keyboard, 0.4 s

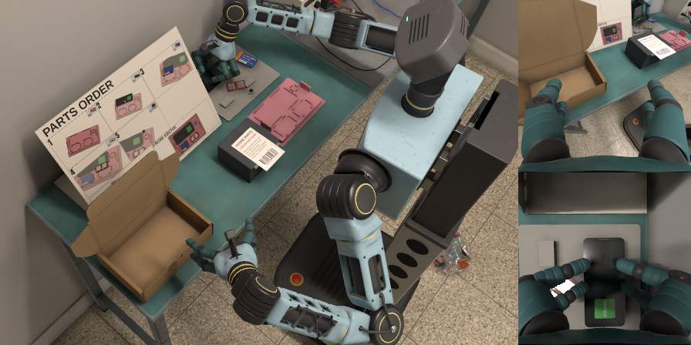R -61 1225 1039, -29 91 -31, -77 -2 64, 29, tips 19 -24 112, 19 21 111, -19 30 114, -19 -30 114. L -9 1095 483, -30 56 77, 93 -2 38, 112, tips 19 66 131, 19 -66 131, -19 -66 131, -19 66 131. Base. Camera 1247, 5 86 51, 100 -6 0

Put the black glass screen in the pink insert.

R> d2 r23 z8 thumb 0 -2 0 index 0 3 0 middle 0 2 -2 ring 0 -1 -2 L> a1
